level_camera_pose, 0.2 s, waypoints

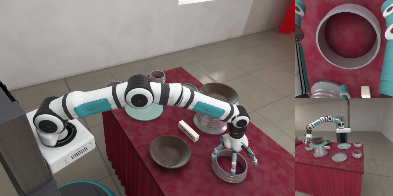R 437 840 640, 20 98 0, -80 17 58, 158, tips 0 -95 144, 90 -29 144, 56 77 144, -56 77 144, -90 -29 144. Base. Camera 945, 3 63 78, 100 -5 0
R609710410520598500420517558158t500500500i500500500m500500500r500500500l500500500 B500500500

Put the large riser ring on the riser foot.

R610726410t500507503i493503503m496494503r504494503l507503503
